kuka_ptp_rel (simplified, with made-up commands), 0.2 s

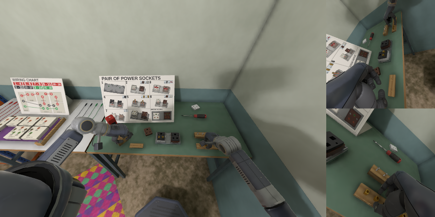R joints 69 37 -94 97 22 -59 24, 496 -206 34, 0 0 -100, 99 13 0, 12, tips 15 28 124, 15 65 126, 7 44 74, -10 40 66, -22 39 60. L joints 95 55 -92 110 79 -70 -40, 384 280 132, 0 0 -100, -64 77 0, 4, tips 17 -33 107, 18 -61 108, 6 -43 74, -10 -40 66, -21 -39 60. Torso joints 629. Base. Camera 113 14 694, 70 12 -70, 17 -99 0

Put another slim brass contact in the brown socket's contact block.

R: PTP_REL {A1 0.08, A2 -0.34, A3 -0.26, A4 -0.54, A5 -0.32, A6 0.58, A7 -0.08}
R: GRIP(11.8)
L: GRIP(4.2)
